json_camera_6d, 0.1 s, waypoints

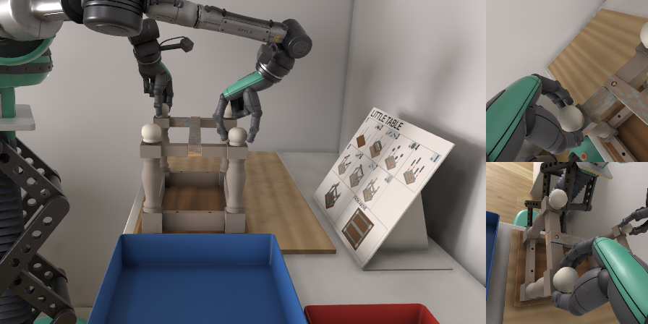R -10 -56 971, -3 96 27, -91 -13 39, 41, tips 16 19 124, 25 73 126, 7 77 126, -10 41 58, -22 40 53. L -213 -140 1237, -4 96 26, -12 26 -96, 43, tips 17 -17 125, 24 -75 125, 7 -74 125, -9 -40 57, -22 -40 53. Base. Camera 459, 4 -96 -27
{"right": {"position": [-0.010, -0.056, 0.971], "rotation": [-0.408, 0.237, -0.882, -0.913, -0.134, 0.386], "gripper": 0.041, "thumb": [0.016, 0.019, 0.124], "index": [0.025, 0.073, 0.126], "middle": [0.007, 0.077, 0.126], "ring": [-0.010, 0.041, 0.058], "little": [-0.022, 0.040, 0.053]}, "left": {"position": [-0.213, -0.140, 1.237], "rotation": [0.992, 0.075, -0.104, -0.120, 0.257, -0.959], "gripper": 0.043, "thumb": [0.017, -0.017, 0.125], "index": [0.024, -0.075, 0.125], "middle": [0.007, -0.074, 0.125], "ring": [-0.009, -0.040, 0.057], "little": [-0.022, -0.040, 0.053]}, "base": [0.000, 0.000, 0.000]}

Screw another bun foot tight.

{"right": {"position": [-0.010, -0.057, 0.970], "rotation": [-0.229, 0.251, -0.940, -0.973, -0.088, 0.214], "gripper": 0.042, "thumb": [0.015, 0.018, 0.124], "index": [0.024, 0.076, 0.126], "middle": [0.007, 0.076, 0.126], "ring": [-0.010, 0.041, 0.060], "little": [-0.021, 0.039, 0.056]}, "left": {"position": [-0.214, -0.141, 1.236], "rotation": [0.998, 0.021, 0.064, 0.056, 0.268, -0.962], "gripper": 0.044, "thumb": [0.016, -0.018, 0.125], "index": [0.024, -0.077, 0.125], "middle": [0.007, -0.075, 0.125], "ring": [-0.010, -0.041, 0.062], "little": [-0.021, -0.038, 0.056]}, "base": [0.000, 0.000, 0.000]}
